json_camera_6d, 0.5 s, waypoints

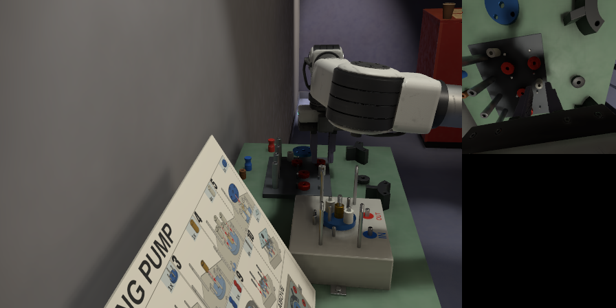R 211 7 1059, 5 92 40, 100 -1 -8, 26. Base. Camera 1348, -5 -91 -40
{"arm": {"position": [0.211, 0.007, 1.059], "rotation": [0.068, -0.398, 0.915, 0.997, -0.014, -0.081], "gripper": 0.026}, "base": [0.000, 0.000, 0.000]}

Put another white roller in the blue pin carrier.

{"arm": {"position": [0.213, 0.028, 1.068], "rotation": [0.067, -0.399, 0.915, 0.997, -0.015, -0.080], "gripper": 0.026}, "base": [0.000, 0.000, 0.000]}
